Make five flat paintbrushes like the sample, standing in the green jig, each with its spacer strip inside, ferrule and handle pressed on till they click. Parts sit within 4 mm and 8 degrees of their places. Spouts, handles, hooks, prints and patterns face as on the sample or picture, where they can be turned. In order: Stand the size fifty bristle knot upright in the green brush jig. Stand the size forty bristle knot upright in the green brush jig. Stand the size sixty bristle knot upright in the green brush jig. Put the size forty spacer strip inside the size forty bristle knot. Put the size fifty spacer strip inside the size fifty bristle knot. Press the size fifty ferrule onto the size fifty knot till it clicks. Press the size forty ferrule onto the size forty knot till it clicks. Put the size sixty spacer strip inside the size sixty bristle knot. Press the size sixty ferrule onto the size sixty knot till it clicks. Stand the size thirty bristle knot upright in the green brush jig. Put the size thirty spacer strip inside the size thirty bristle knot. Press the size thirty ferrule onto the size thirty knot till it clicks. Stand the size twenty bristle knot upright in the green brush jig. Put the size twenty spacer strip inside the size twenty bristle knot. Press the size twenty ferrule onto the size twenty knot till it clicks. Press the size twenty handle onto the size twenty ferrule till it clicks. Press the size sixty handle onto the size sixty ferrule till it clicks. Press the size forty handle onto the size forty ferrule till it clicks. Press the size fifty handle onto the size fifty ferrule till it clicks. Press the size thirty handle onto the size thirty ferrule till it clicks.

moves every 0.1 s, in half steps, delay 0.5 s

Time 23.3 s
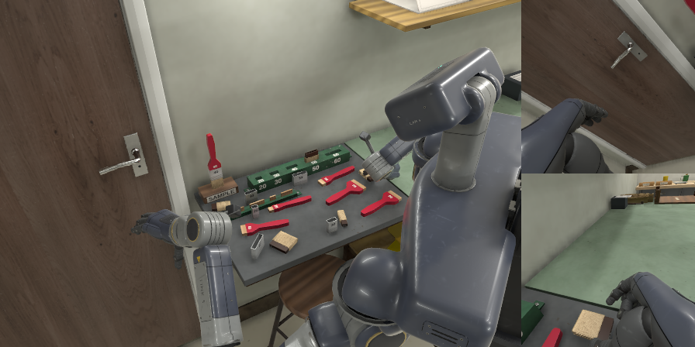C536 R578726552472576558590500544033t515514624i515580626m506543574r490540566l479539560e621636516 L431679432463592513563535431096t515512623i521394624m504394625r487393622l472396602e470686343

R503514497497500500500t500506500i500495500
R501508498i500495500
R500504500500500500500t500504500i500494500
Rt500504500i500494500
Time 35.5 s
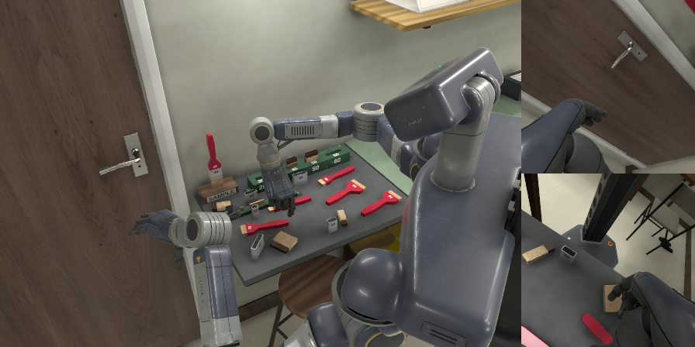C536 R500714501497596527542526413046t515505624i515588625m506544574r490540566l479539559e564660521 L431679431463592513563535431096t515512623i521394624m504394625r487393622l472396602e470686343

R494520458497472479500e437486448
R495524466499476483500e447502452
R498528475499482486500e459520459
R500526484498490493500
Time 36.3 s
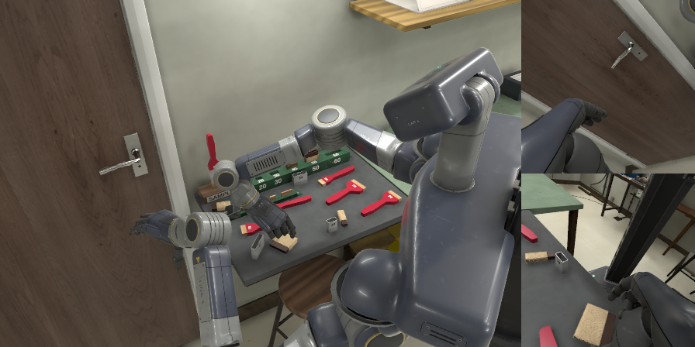C536 R497722482518595526579502438046t515505624i515588625m506544574r490540566l479539559e535652504 L431679431463592513563535431096t515512623i521394624m504394625r487393622l472396602e470686343

hold
R503504500
R503510500
R503518500
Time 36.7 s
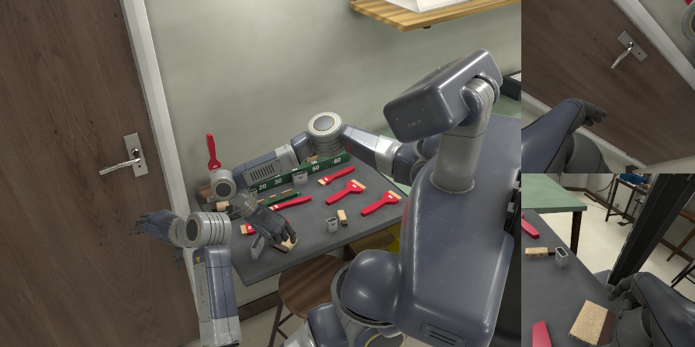C536 R497725481519595526581500441046t515505624i515588625m506544574r490540566l479539559e532655501 L431679431463592513563535431096t515512623i521394624m504394625r487393622l472396602e469686343

R502522501
R502524501
R503522500t500506500i500494500
R503516500i500493500
R503510500t500506500i500494500
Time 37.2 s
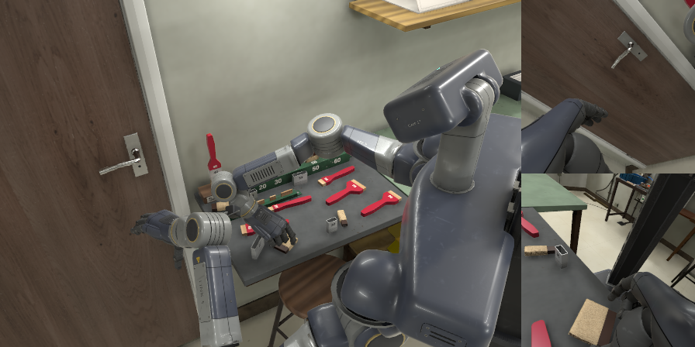C536 R497727481519595526581500441046t515505624i515588625m506544574r490540566l479539559e532656501 L431679431463592513563535431096t515512623i521394624m504394625r487393622l472396602e469687343

R503504500503500500500t500501500i500499500
Rt500509500i500491500m500500499r500500499l500500499
R502500501500500500500t501518499i501482499m500500497r500500497l500500498
Rt501524497i502476497l501500497
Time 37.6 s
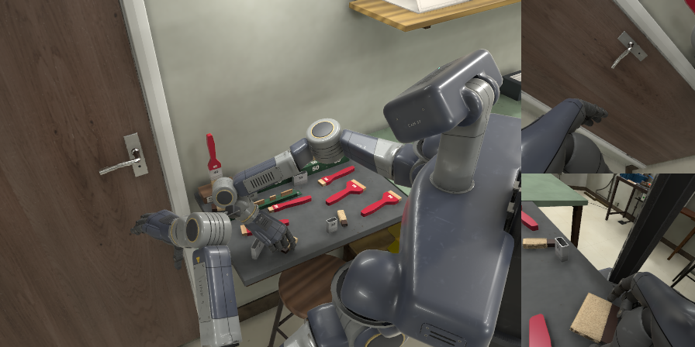C536 R497732481519595526581500441042t515508624i515585625m506544574r490540566l479539559e532660500 L431679431463592513563535431096t515512623i521394624m504394625r487393622l472396602e469687343

Rm500500497r500500497l501501497
Rt501525496i502476496m500500497r500500497
R503500500m500500497r500500497l501501498
R503492500t501524496m500500497r500500497l500500498e497490497
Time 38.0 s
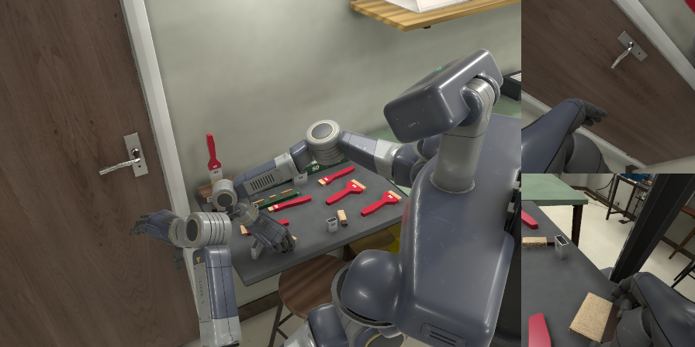C536 R497733481519594527581500441038t515510624i515582625m506544573r490540566l479539559e531660499 L431679431463592513563535431096t515512623i521394624m504394625r487393622l472396602e469687343

R503480500
R506464502500502503500m500500497r500501497l500500498
R511450509501506508500
R516444522501514517500m500500497l500501498
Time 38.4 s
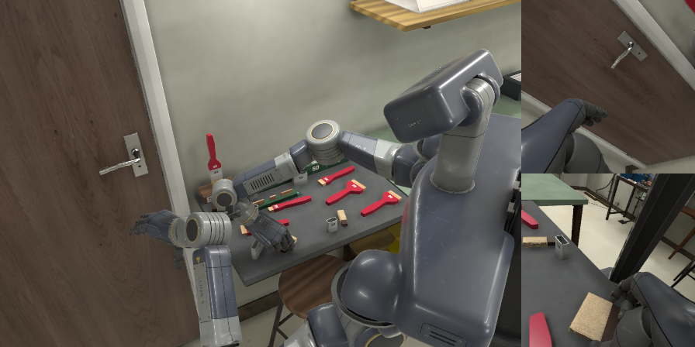C536 R497733482519594527581500441037t515511624i515581625m506544569r490540562l479540555e531660499 L431679431463592513563535431096t515512623i521394624m504394625r487393622l472396602e469687343

R519448530502520523500m500501498r499501499e558458552 Le500500500
R523452538502522525500e568456553
R527456542502522525500e578462551
R527460545502524525500r500501499l500501499e584470546
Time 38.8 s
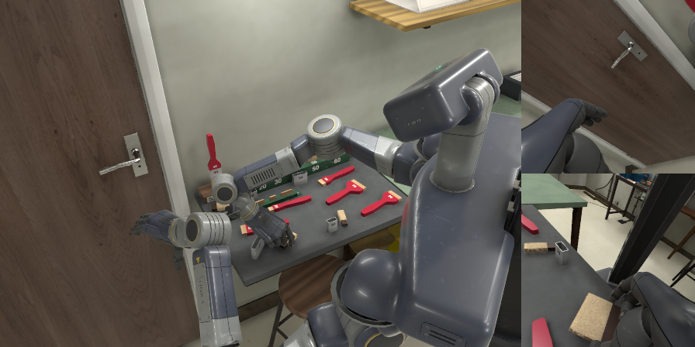C536 R497727482518595527580502440037t515511624i515581625m506544565r491540558l479540553e532657501 L431679431463592513563535431096t515512623i521394624m504394625r487393622l472396602e470686343

R529462546503524527500e585474539
R529466546502524528500e590474533
R529470549502524528500
R531472550502524525500
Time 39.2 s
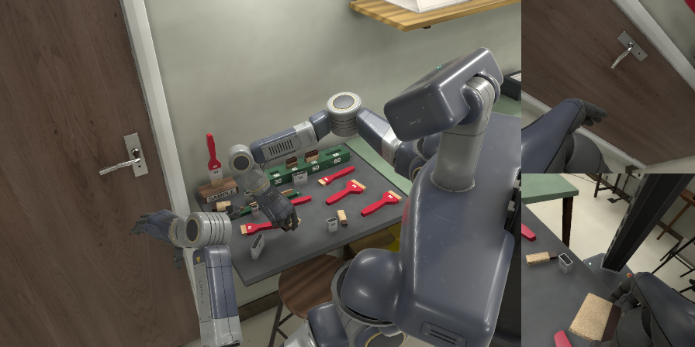C536 R501716489505596527569516429037t515511624i515581625m506545563r490541557l478541551e545648512 L431679431463592513563535431096t515512623i521394624m504394625r487393622l472396602e470686342

R531474550502522525500
R531478550502522528500e594494507
R532482551502524528500
R534484553503524527500
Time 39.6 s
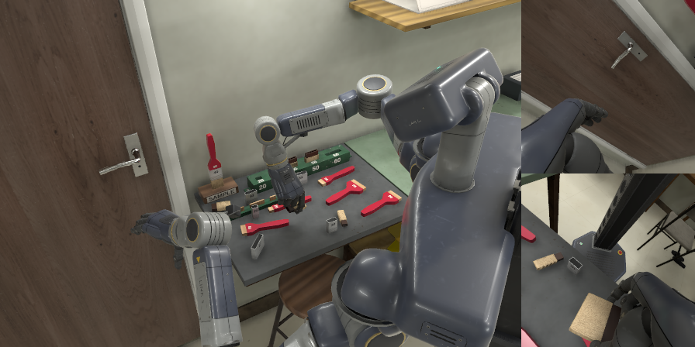C536 R507708500490595529549530418037t515511624i515581625m506545563r490542556l478542551e565641521 L431679431463592513563535431096t515512623i521394624m504394625r487393622l472396602e470686342

R531486553503524527500
R531488553503524527500e584512485
R531490553503524527500e579516481
R532490551503522527500e578526477
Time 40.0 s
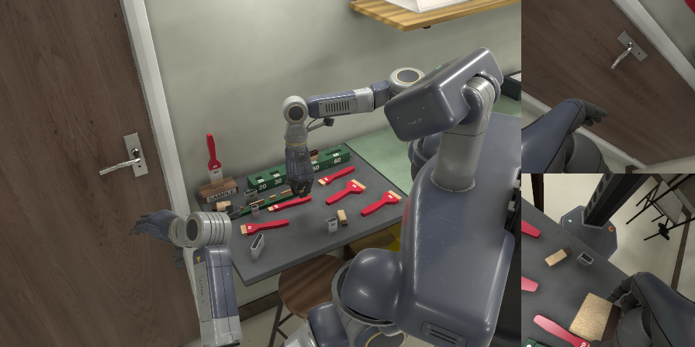C536 R513703512476591534526540412037t515511624i515581625m506545563r490542556l478542551e587639525 L431679431463592513563535431096t515512623i521394624m504394625r487393622l472396602e470686342

R532494551503522527500e572534475
R531496553503524527500e563534473
R530498555502524528500e560536470
R531500553502522528500e554540468
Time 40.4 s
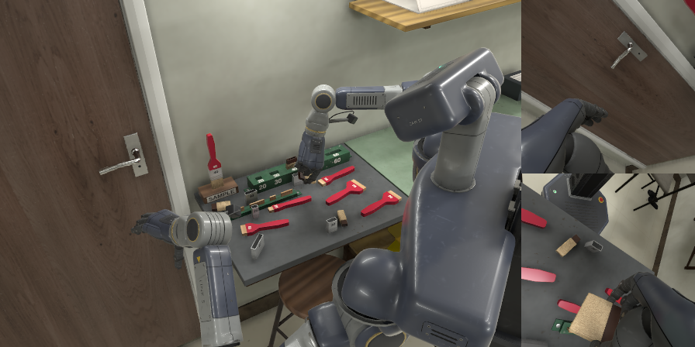C536 R519700524465584542500545411037t515511624i515581625m506545563r490542556l478542551e607641522 L431679432463592513563535431096t515512623i521394624m504394625r487393622l472396602e470686343

R531502553503524527500
R531506553503524527500
R531506553505524528500
R531508553505524528500e533552462
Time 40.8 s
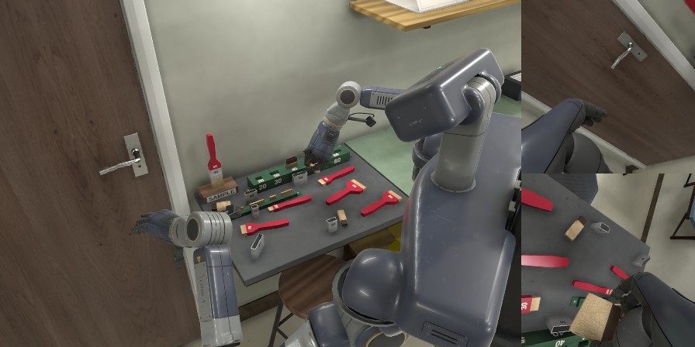C536 R526699537456574551475544414037t515511624i515581625m506545563r490542556l478542551e623648517 L431679432463592513563535431096t515512623i521394624m504394625r487393622l472396602e469686343

R529510552503524527500e522552466
R529512549503522527500e516556466
R528514550503522527500e510558467
R528518550503524527500e503562466
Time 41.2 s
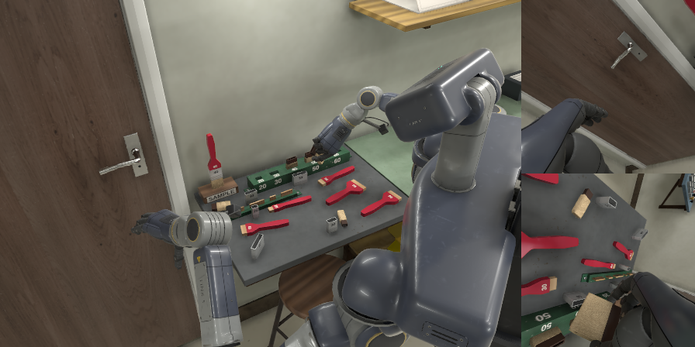C536 R533699551451561562448536423037t515511624i515581625m506545563r490542556l478542551e637662507 L431679432463592513563535431096t515512623i521394624m504394625r487393622l472396602e469686343

R528520550502524528500e497562466
R528524548502524528500e489568467
R525528545503524527500e482570466
R520530538505520522500e476562469
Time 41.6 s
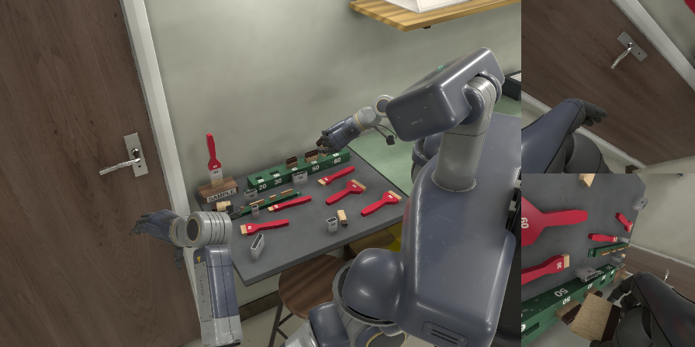C536 R539701562451551571431527433037t515511624i515581625m506545563r490542556l478542551e641671500 L431679432463592513563535431096t515512623i521394624m504394625r487393622l472396602e470686343

R515532529503516518500e474552475
R510526516501510511500
R505518504502504504500
R503506500
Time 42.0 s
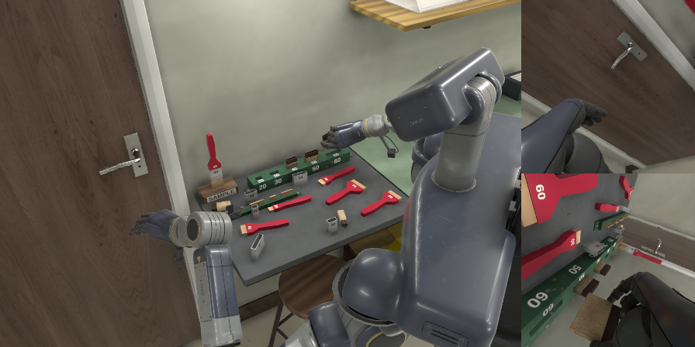C536 R545706574455540580415511448037t515511624i515581625m506545563r490542556l478542551e640685493 L431679432463592513563535431096t515512623i521394624m504394625r487393622l472396602e470686343

hold
hold
R500498497
hold
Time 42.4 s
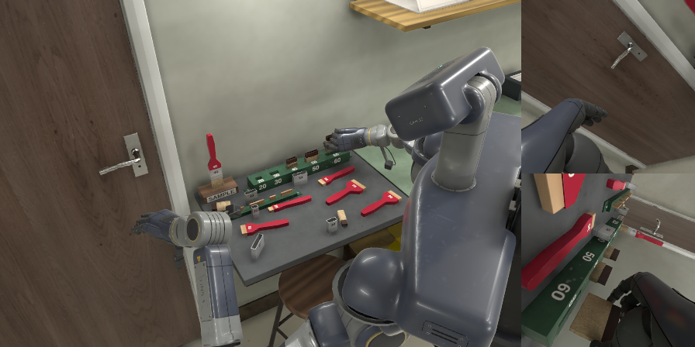C536 R548713581460534585410501457037t515511624i515581625m506545563r490542556l478542551e635697487 L431679432463592513563535431096t515512623i521394624m504394625r487393622l472396602e470686343

hold
R500498497
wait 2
R500498497497500500500
R500500497496500499500
R500506497
R501508498t500524496r500501499
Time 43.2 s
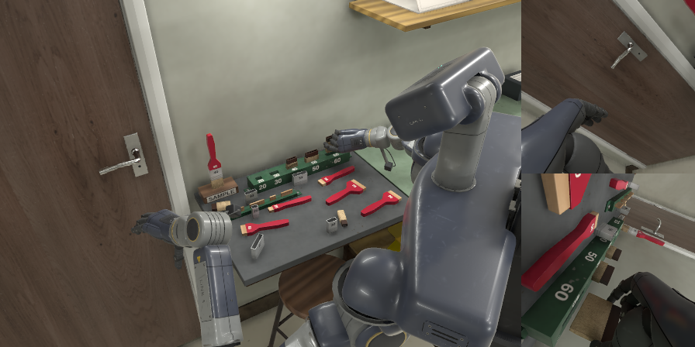C536 R548713581460533585410502457037t515511624i515581625m506545563r490542556l478542551e634698486 L431679432463592513563535431096t515512623i521394624m504394625r487393622l472396602e470686343

R501510498
R501512498
R503518497
R503522497
R501526498e494508498
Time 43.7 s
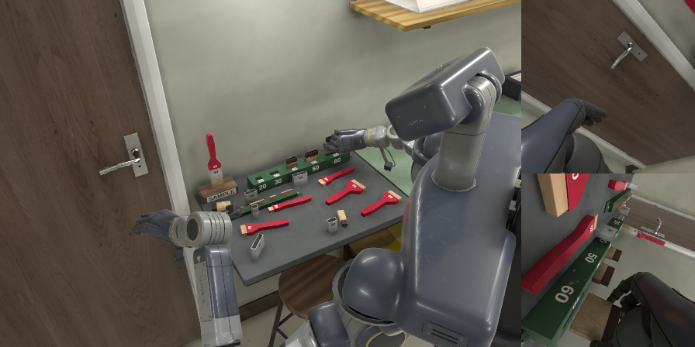C536 R548714580460535585410501457037t515511624i515581625m506545563r490542556l478542551e635697487 L431679432463592513563535431096t515512623i521394624m504394625r487393622l472396602e470686343

R500524497e494506500
R500514497e496506499
Re497502500
hold
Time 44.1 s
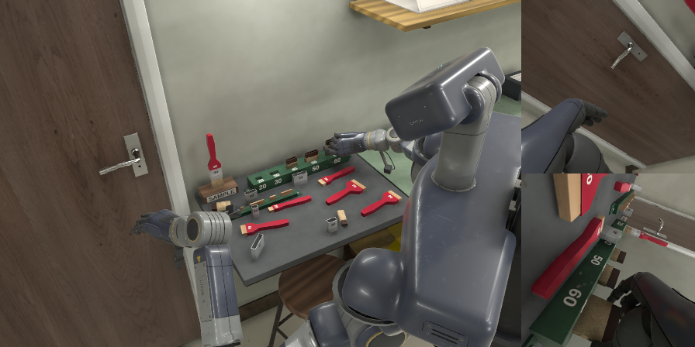C536 R548718580460535585410501457037t514511624i515581625m506545563r490543555l478542550e633700486 L431679432463592513563535431096t515512623i521394624m504394625r487393622l472396602e470686343

hold
R501496498t502518498i502482498
Rt501506500i501494500
Rt500499500i500501500
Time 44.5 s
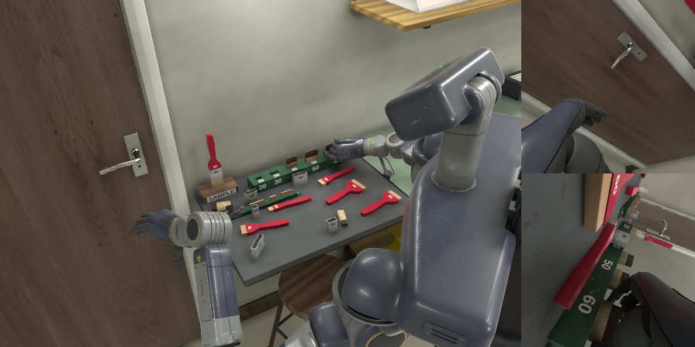C536 R548723580460535585410501457037t514511624i515581625m506545563r490543555l478542550e632702485 L431679432463592513563535431096t515512623i521394624m504394625r487393622l472396602e470686343

R501496498t500498500i500502500
Rt500497500i500503500
Rt500496500i500504500
R500496497t500495500i500505500m500499504r500499502l500499501
R500490497t501495500i500505500m500498507r500498506l501498505
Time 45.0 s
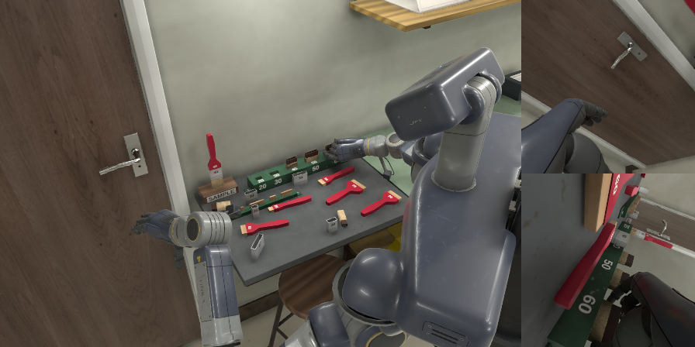C536 R548722580460535585410501457038t514511624i515582626m506545563r490543555l478542550e632701485 L431679432463592513563535431096t515512623i521394624m504394625r487393622l472396602e470686343

R501482498t501497500m500498507r500499504l500499504
R503464497m500500506r500499507l500500504
R503444497m500501504l500499504
R501432498r500499504l501499504e523462520
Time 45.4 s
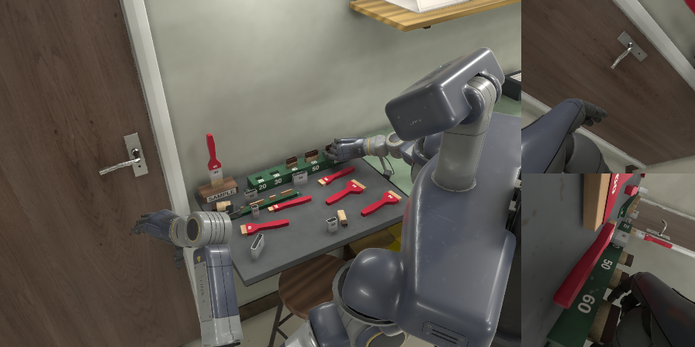C536 R548722581460535585410501457043t514507624i515586626m506545563r490543555l478542550e632701485 L431679432463592513563535431096t515512623i521394624m504394625r487393622l472396602e470686343

R501430498m500500502r500500502e523456522
R501444498
R500464497l500500501
R500482497
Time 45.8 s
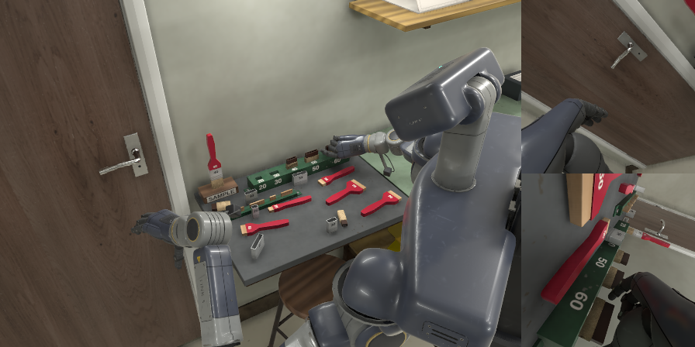C536 R548718580460535585410501457049t515503624i515590626m506543571r490541561l478540555e633699486 L431679432463592513563535431096t515512623i521394624m504394625r487393622l472396602e470686343

hold
hold
hold
hold
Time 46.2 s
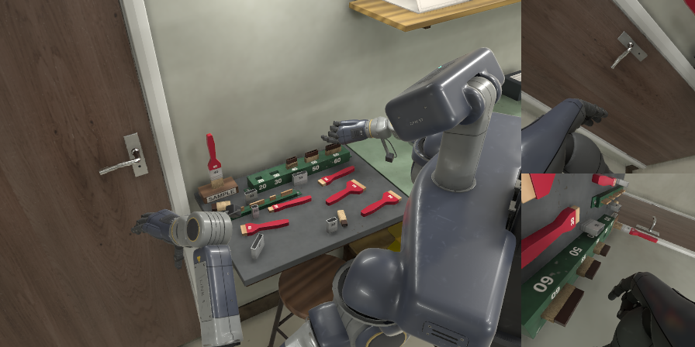C536 R548704580460535585410501457049t515503624i515590626m506544574r490540566l479539559e638691490 L431679432463592513563535431096t515512623i521394624m504394625r487393622l472396602e470686343

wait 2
R501498498
hold
R501498498
hold
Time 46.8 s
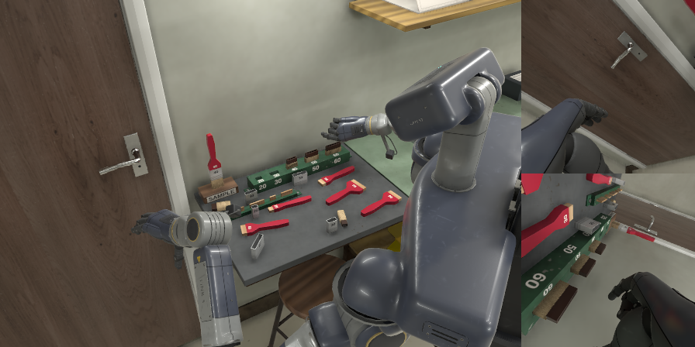C536 R548702580460535585410501457049t515503624i515590626m506544574r490541566l479539560e638690490 L431679432463592513563535431096t515512623i521394624m504394625r487393622l472396602e470686343

B500500499
B500500493
B501500481
B502499467
B502499455
B503499445
B503499436
B503499431
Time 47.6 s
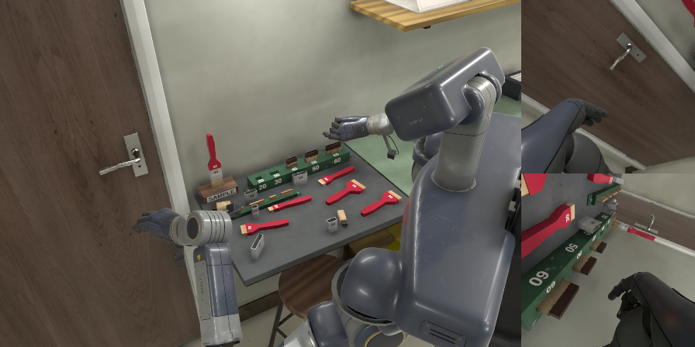C536 R553702581462535586409501459049t515503624i515590626m506544574r490541566l479539560e641690489 L432679435464592514561535429096t515512623i521394624m504394625r487393622l472396602e468686346

B503499428
B504498428
B503498431
B503499436
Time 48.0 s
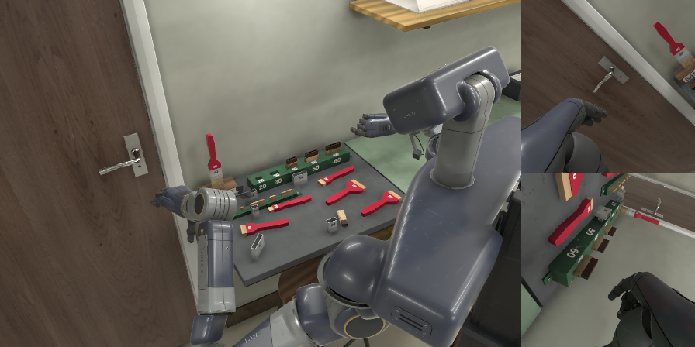C536 R578702584475535590404501473049t515503624i515590626m506544574r490541566l479539560e650690482 L438679456466592519551535421096t515512623i521394624m504394625r487393622l472396602e463686359

B503499443
B502499453
B501499466
B501500479
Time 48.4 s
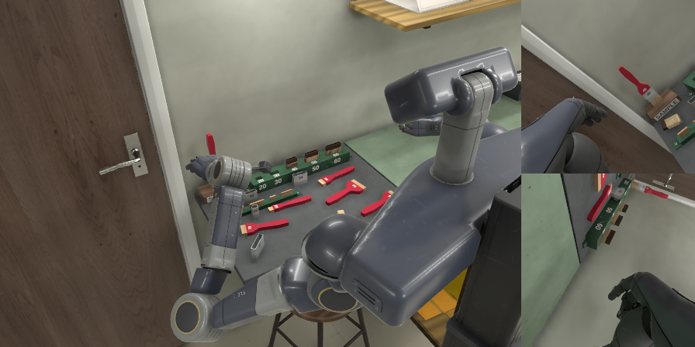C536 R619702580495535594400501495049t515503624i515590626m506544574r490541566l479539560e667690465 L454679487471592526532535412096t515512623i521394624m504394625r487393622l472396602e457686387

B501500491
hold
hold
hold
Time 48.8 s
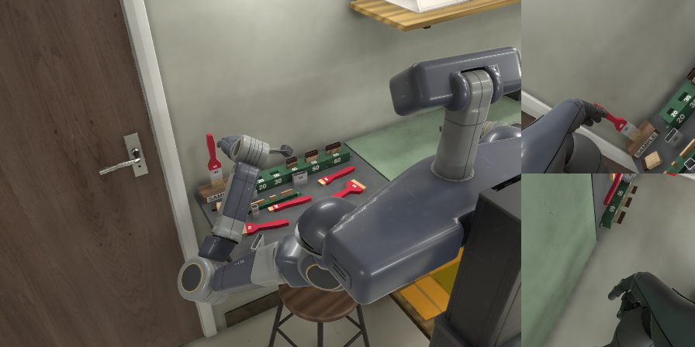C536 R649702572511535593401501511049t515503624i515590626m506544574r490541566l479539560e677690449 L471679507476592530517535408096t515512623i521394624m504394625r487393622l472396602e456686410

hold
hold
Li499500500m500507500r500502500
Li497500500m500533494r500520501l501508504
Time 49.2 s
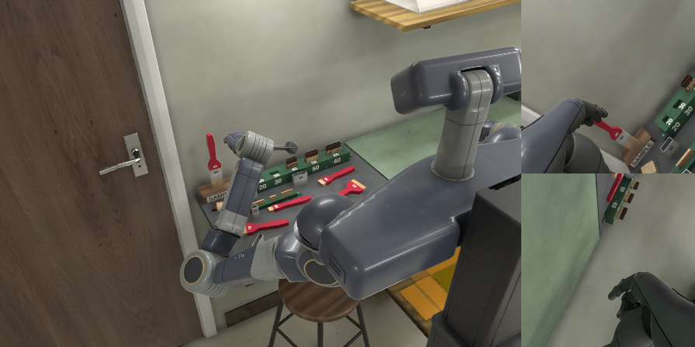C536 R653702570513535593401501514049t515503624i515590626m506544574r490541566l479539560e679691445 L473679510476592531515535407096t515512623i521394624m504394625r487393622l472396602e457686415

Li495500500m501555473r501552487l503537506
Lm502549457r502561457l507561486
Li497500500m502526462r502540448l506552460
Lm501508479r502512463l504525456
Lm500503492r501501488l500503475
Lm500500495r500500498l500500492
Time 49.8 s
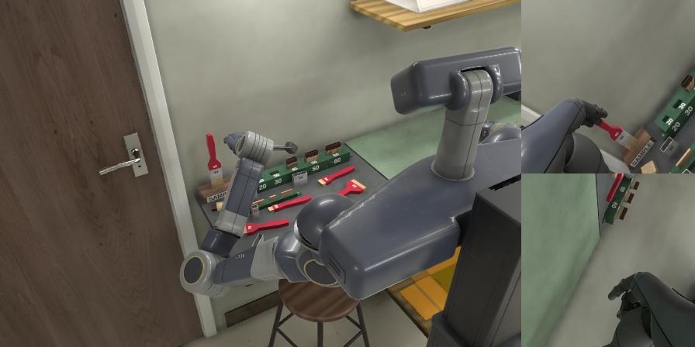C536 R653702570513535593401501514049t515503624i515590626m506544574r490541566l479539560e679690445 L473679510476592531515535407096t515512623i520394624m504407625r487400622l472398603e457686415

L497500497t500496501i500508501r500500497l500499495
L489500501498498496500t500488501i500516501
L479504503497496492500t500487501i500515501
L465520507495494485500t500487500i500513500
